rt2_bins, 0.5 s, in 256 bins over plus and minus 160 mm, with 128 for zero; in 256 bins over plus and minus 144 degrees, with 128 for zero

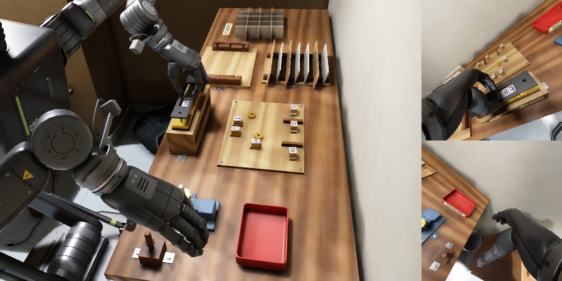R 503 -296 993, 0 0 -100, 100 0 0, 96, tips 15 -12 123, 21 106 124, 4 106 125, -13 107 122, -28 104 102. L 419 185 935, 0 0 -100, -100 -5 0, 26, tips 15 -25 124, 24 -65 125, 7 -68 125, -10 -43 56, -22 -42 51. Base. Camera 668 -618 1480, -18 73 -66, 98 19 -6

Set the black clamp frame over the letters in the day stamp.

0 128 128 128 128 128 128 0 128 128 128 128 128 128 128 128 128 128 128 128 128 128 128 128 128 120 128 128 128 224 128 128 128 128 128 128 128 128 128 128 128 128 128 128 128 128 128 128
